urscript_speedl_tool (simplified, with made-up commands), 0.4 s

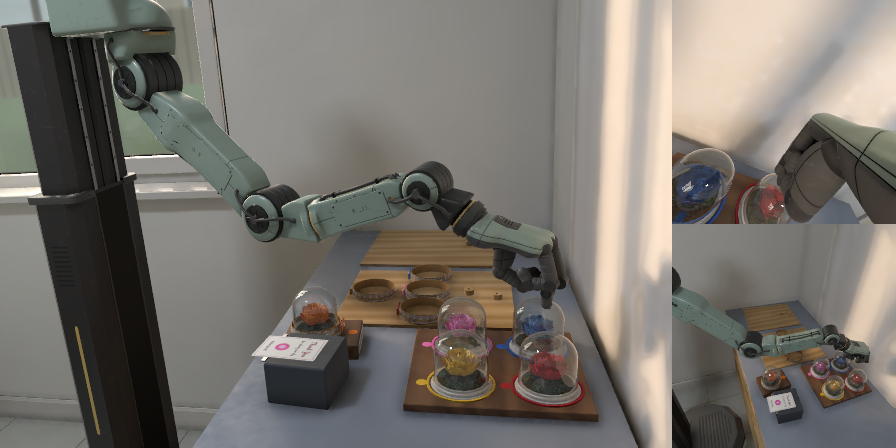R 304 399 884, 24 96 -13, 85 -28 -45, 0, tips 28 52 97, 23 59 149, 8 53 90, -14 49 80. Base. Camera 550, -2 27 96, 100 8 0

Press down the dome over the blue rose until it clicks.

speedl(in_tool([0.190, -0.057, -0.002, 0.00, 0.00, 0.00]), a=5)
rq_move(255)
set_thumb([0.000, 0.000, 0.000])
set_index([0.000, 0.000, 0.000])
set_middle([0.000, 0.000, 0.000])
set_ring([0.000, 0.000, 0.000])
set_base([0.000, 0.000, 0.000])
